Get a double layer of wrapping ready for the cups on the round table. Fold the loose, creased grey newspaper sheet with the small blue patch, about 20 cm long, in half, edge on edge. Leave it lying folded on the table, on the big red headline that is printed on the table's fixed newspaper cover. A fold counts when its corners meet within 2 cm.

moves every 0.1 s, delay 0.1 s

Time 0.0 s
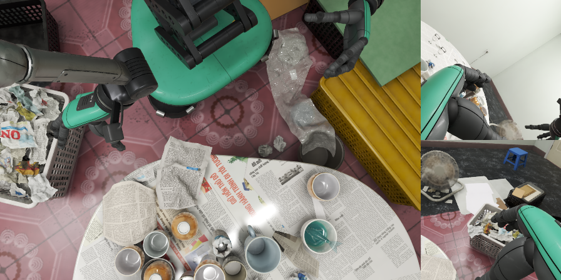C582 R440665268491589456400492505096t515488623i521606624m504606625r487607622l472604602e436552277 L555656321407490464464502593096t515512623i521394624m504394625r487393622l472396602e595628436

hold
R500500501
R501503503501502498500
R502508507502506494500
R504513512504510490500e490504502
R507518517505513487500e488505501
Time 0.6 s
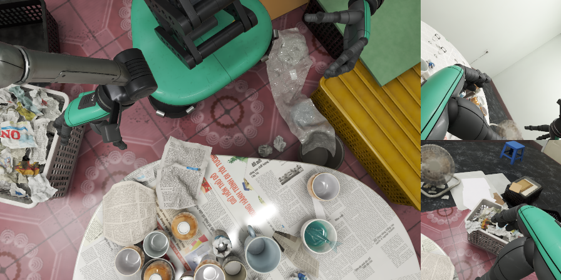C582 R441668271494591459401499512096t515488623i521606624m504606625r487607622l472604602e433554277 L555657321407490464464502593096t515512623i521394624m504394625r487393622l472396602e595628436

R512521521507517484500e485508502
R519524526508522479500e479511503
R527525529509526475500e475514505
R535524530510530472500e471517507
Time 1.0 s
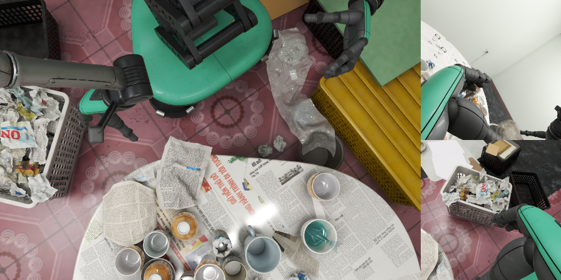C582 R449678282509594469412522541096t515488623i521606624m504606625r487607622l472604602e426558278 L555656321407490464464502593096t515512623i521394624m504394625r487393622l472396602e595628436

R545522529511533470500e471521507
R555517526512537467500e470524509 L500499500
R564510520512541465500e470527510
R569502511513545463500e469530513
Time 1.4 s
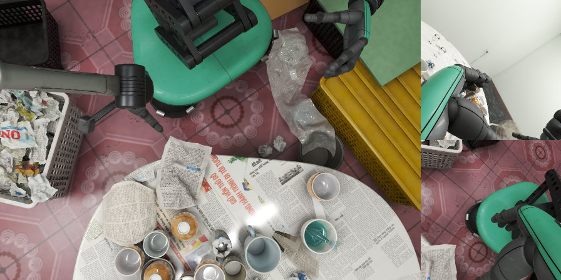C582 R470685293535590472459541581096t515488623i521606624m504606625r488607622l472604602e414568281 L555656321407490464464502593096t515512623i521394624m504394625r487393622l472396602e595628436

R573492499514548462500e472533514
R572484486515550461500e474537516
R567477473515552462500
R557472462516554462500
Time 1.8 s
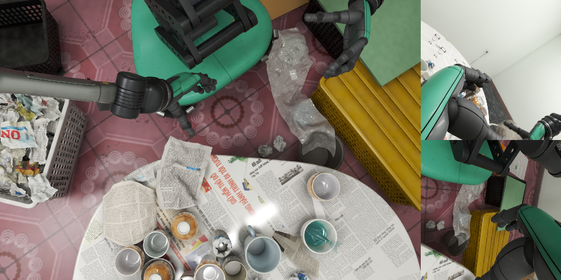C582 R499679288552574457540523589096t515488623i521606624m504606625r488607622l472604602e403581286 L555656321407490464464502593096t515512623i521394624m504394625r487393622l472396602e595628436

R544470453518555462500
R529472445518556463500
R513477441519555465500e490549523
R498484442519554468500e495547522
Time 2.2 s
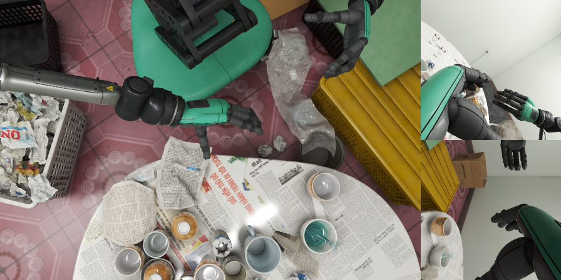C582 R512668266544564437590471533096t515488623i521606624m504606625r488607622l472604602e397600294 L555656321407490464464502593096t515512623i521394624m504394625r487393622l472396602e595628436

R485493447519553470500e499546522
R475504455519552473500e503546523
R468513466519549476500e506543523
R466520477519546479500e509540522
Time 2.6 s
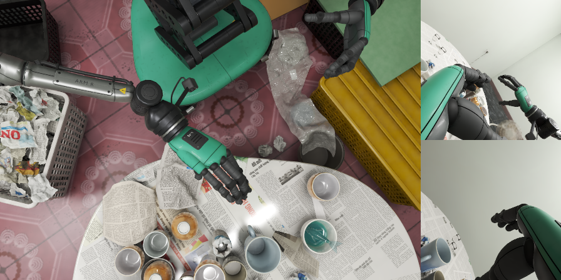C582 R503669247521571432569440459096t515488623i521606624m504606625r488607622l472604602e398617303 L555656321407490464464502593096t515512623i521394624m504394625r487393622l472396602e595628436

R466526488519542482500e511537520
R470529497518539485500e513534518
R473530505517535489500e514531517
R478527511515531491500e515526515
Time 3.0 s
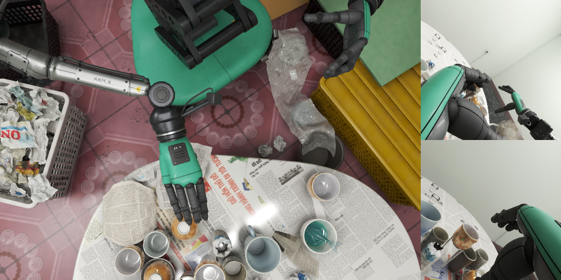C582 R490680245504584446522447418096t515488623i521606624m504606625r488607622l472604602e402630310 L555656321407490464464502593096t515512623i521394624m504394625r487393622l472396602e595628436

R482526515513526493500e514522513
R487522516512521495500e512518510
R491517515510517497500e511515508
R494512513508513498500e509511506
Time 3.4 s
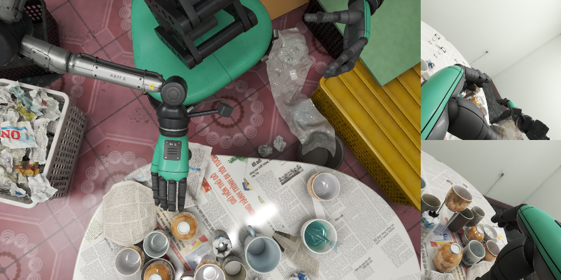C582 R484690252496592461491461408096t515488623i521606624m504606625r488607622l472604602e407638315 L555656321407490464464502593096t515512623i521394624m504394625r487393622l472396602e595628436

R496508509505508499500e506507504
R497505505503504500500e503504502
Re501502500
hold
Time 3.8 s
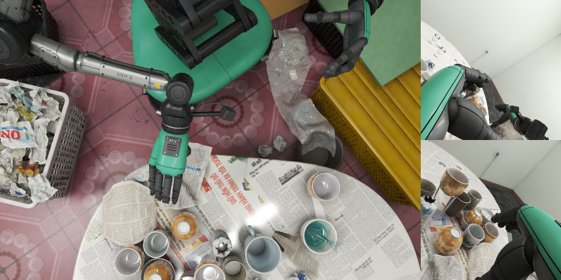C582 R482692254494594467483466407096t515488623i521606624m504606625r488607622l472604602e408640316 L555656321407490464464502593096t515512623i521394624m504394625r487393622l472396602e595628436

hold
hold
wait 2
R500505500e503510511 L500505500
R500514501e506525524 L500514500e506508497
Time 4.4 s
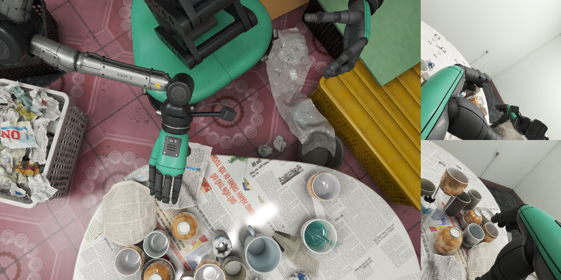C582 R482693254494594466483466408096t515488623i521606624m504606625r488607622l472604602e408641317 L555657321407490464464502593096t515512623i521394624m504394625r487393622l472396602e595628436

R499524502501500501500e509538533 L500523500501500501500e509515496
R500529501e512542535 L500528500e510520495
R500530500e515541535 L500530500e508523496
R500525500e513536529 L500526500e508522497
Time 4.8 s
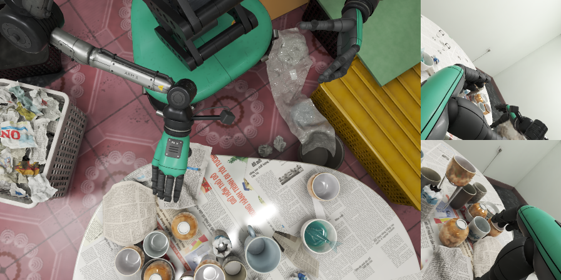C582 R482704255493594468484467407096t515488623i521606624m504606625r488607622l472604602e413656331 L555668321407490464464500593096t515512623i521394624m504394625r487393622l472396602e599636434

R500521500e512533525 L500522500e508520498
R500520500e514532525 L500519500e509519498
R500521500e517532528 L500520500e509519498
R500517499e521532530 L500517500e509518498
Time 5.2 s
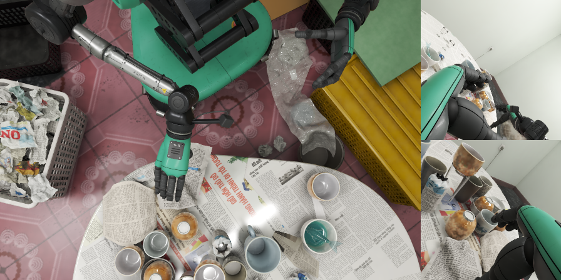C582 R482713255493594468484467407096t515488623i521606624m504606625r488607622l472604602e418670341 L555677321407490464464501593096t515512623i521394624m504394625r487393622l472396602e602644433

R501509499499500499500e524529531 L500510500499500499500e510513499
R501501499e524519529 L500502500e508506499
Re515507517
hold
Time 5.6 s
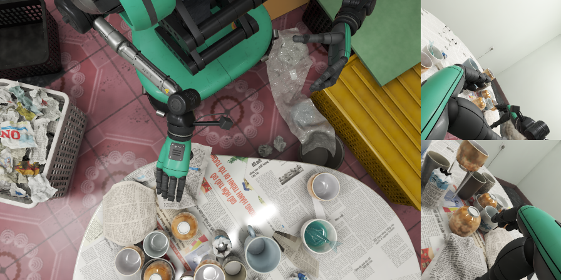C582 R483715254494594467484466407096t515488623i521606624m504606625r488607622l472604602e427678352 L555679321407491464464502593096t515512623i521394624m504394625r487393622l472396602e605647433

R499502501 L499501501
hold
hold
R500500500 Lt507496501i500497499m500499500
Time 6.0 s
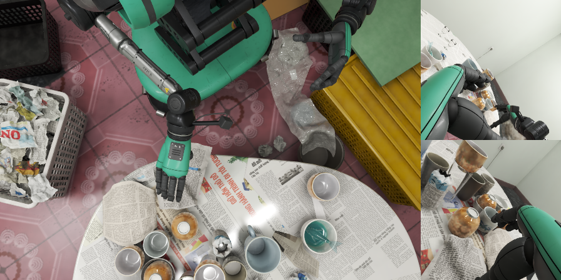C582 R482715254494594467484466407096t515488623i521606624m504606625r488607622l472604602e427677352 L555679321407491464464502593096t515512623i521394624m504394625r487393622l472396602e605647433

Lt537474501i501491496m500491499r500496499
Lt558443487i503475486m500478495r499487495l497496497
Lt550418467i505470479m500461483r497472485l494491493
Lt510412453i505472478m500465479r496470480l490484486
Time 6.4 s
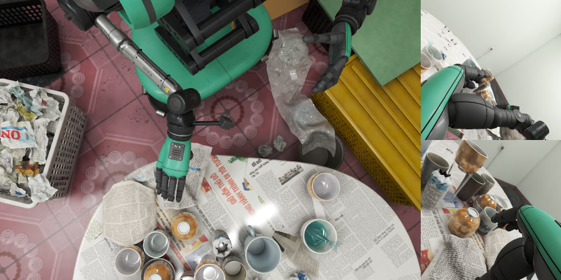C582 R482715254494594467484466407096t515488623i521606624m504606625r488607622l472604602e427677352 L555679321407491464464502593082t565475619i523378617m504377623r487384619l471395602e605647433

Lt485439464i503484485r496479484l491484485
Lm501491491r498490490l494489489
Lt488490496i500497496r499495495l497495494
Lt492496499l498497496
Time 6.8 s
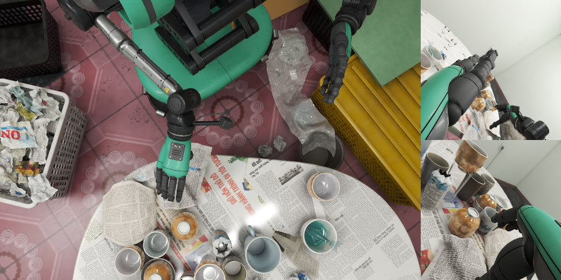C582 R482715254494594467484466407096t515488623i521606624m504606625r488607622l472604602e427677352 L555679321407491464464502593032t561399576i527357598m505347602r483357599l461379588e605647433

R499505499502500499500t500505501i500495501m500495500r500495500l500497502e496501495 Ll499497496
R498514498506500498500e494501488 Lt497498499i500500499l499498497
R496523496511500498500m500495500r500495500l500497502 Ll500498497
R495528494515499497500t500506501i500497500m500499500 Lt500499499i500499499l500499499
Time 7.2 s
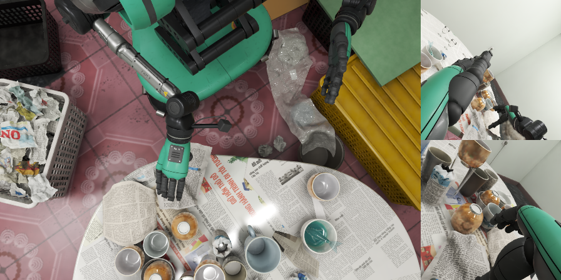C582 R482720254495597474483474405093t515493624i521601625m504602625r488602622l472601604e425678348 L555679321407491464464502593028t556397575i526361602m505347602r483355597l460379587e605647433

R495531494516499497500t500501500i500499500m500499500 Li501496495l500498497
R496530495515499497500
R497526496511500498500t500498500i500501500 Lt501500500
R498521498507500499500i500501500
